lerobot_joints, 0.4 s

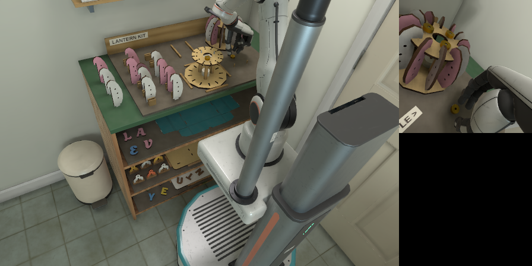R joints 16 28 102 -63 51 82, 627 -275 926, -2 1 -100, 22 -98 -1, 27, tips 22 42 177, 34 90 178, 9 91 178, -14 57 94, -30 56 85. Torso joints 533. Base. Camera -336 526 1699, 55 -37 -75, -49 -87 7
{"j1.pos": 16.1, "j2.pos": 27.6, "j3.pos": 101.6, "j4.pos": -62.9, "j5.pos": 51.1, "j6.pos": 82.2, "grip.pos": 20, "thumb_x.pos": 21.5, "thumb_y.pos": 42.2, "thumb_z.pos": 176.5, "index_x.pos": 34.2, "index_y.pos": 90.4, "index_z.pos": 178.2, "middle_x.pos": 9.0, "middle_y.pos": 90.9, "middle_z.pos": 177.7, "ring_x.pos": -13.7, "ring_y.pos": 57.4, "ring_z.pos": 93.8, "little_x.pos": -30.1, "little_y.pos": 55.6, "little_z.pos": 84.7, "t1.pos": 533.0, "forward.pos": 0.0, "left.pos": 0.0, "turn_left.pos": 0.0}

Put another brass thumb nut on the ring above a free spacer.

{"j1.pos": 18.0, "j2.pos": 28.7, "j3.pos": 102.2, "j4.pos": -63.9, "j5.pos": 44.6, "j6.pos": 82.9, "grip.pos": 20, "thumb_x.pos": 21.4, "thumb_y.pos": 42.0, "thumb_z.pos": 176.5, "index_x.pos": 34.2, "index_y.pos": 90.4, "index_z.pos": 178.2, "middle_x.pos": 9.0, "middle_y.pos": 90.9, "middle_z.pos": 177.7, "ring_x.pos": -13.8, "ring_y.pos": 57.1, "ring_z.pos": 93.1, "little_x.pos": -29.9, "little_y.pos": 55.8, "little_z.pos": 84.7, "t1.pos": 533.1, "forward.pos": 0.1, "left.pos": -0.1, "turn_left.pos": 0.0}
